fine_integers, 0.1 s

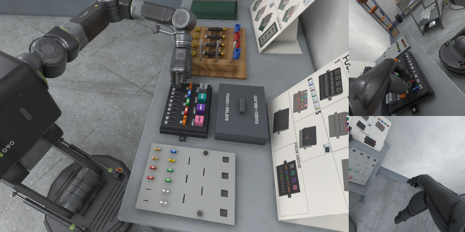R 395 -183 322, 0 0 -100, 100 0 0, 96, tips 15 -12 123, 21 106 124, 4 106 125, -13 107 122, -28 104 102. L 387 438 59, 3 -7 -100, -27 96 -7, 1, tips 15 -38 124, 24 -53 125, 6 -54 125, -10 -42 56, -22 -41 51. Base. Camera 663 -86 655, -30 51 -81, 90 43 -6
39532,-18292,32213,-22207,-22199,26,9600,1493,-1202,12307,2112,10563,12425,394,10632,12533,-1255,10667,12163,-2815,10435,10223,38680,43784,5923,-4216,30901,-1095,77,1471,-3782,12385,2397,-5305,12534,643,-5413,12504,-1021,-4178,5619,-2168,-4148,5137,0,0,0

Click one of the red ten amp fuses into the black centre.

39530,-18303,32215,-22205,-22198,7,9600,1492,-1200,12307,2113,10562,12425,393,10631,12533,-1256,10666,12164,-2815,10434,10224,38624,44063,5592,-4226,30920,-1012,38,1650,-4744,12051,2257,-4751,12330,598,-4929,12287,-1043,-4201,5598,-2128,-4146,5126,10,2,-2
